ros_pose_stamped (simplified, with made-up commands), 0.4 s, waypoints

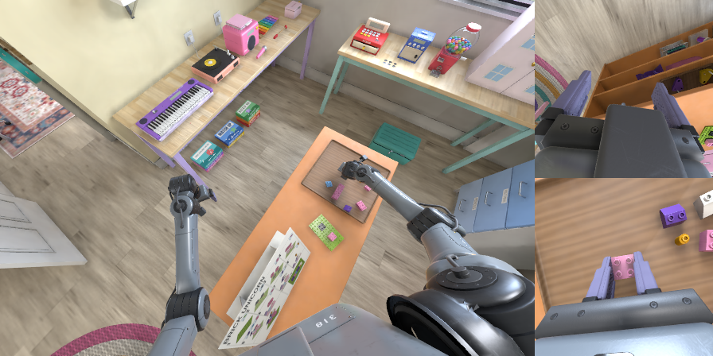R 442 -599 837, 24 -44 -86, -88 -47 0, 31. L 529 155 960, 0 0 -100, 0 -100 0, 94. Base. Camera 214 -23 1732, 37 -16 -92, -39 -92 0
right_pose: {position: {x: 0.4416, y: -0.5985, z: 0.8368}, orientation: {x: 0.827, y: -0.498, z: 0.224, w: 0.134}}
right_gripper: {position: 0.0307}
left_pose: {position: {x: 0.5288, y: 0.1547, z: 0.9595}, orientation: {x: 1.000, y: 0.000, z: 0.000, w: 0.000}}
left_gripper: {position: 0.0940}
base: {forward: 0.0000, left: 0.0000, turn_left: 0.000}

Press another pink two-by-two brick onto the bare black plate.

right_pose: {position: {x: 0.3790, y: -0.5173, z: 0.8407}, orientation: {x: 0.915, y: -0.310, z: 0.244, w: 0.081}}
right_gripper: {position: 0.0002}
left_pose: {position: {x: 0.5287, y: 0.1547, z: 0.9594}, orientation: {x: 1.000, y: 0.000, z: 0.000, w: 0.000}}
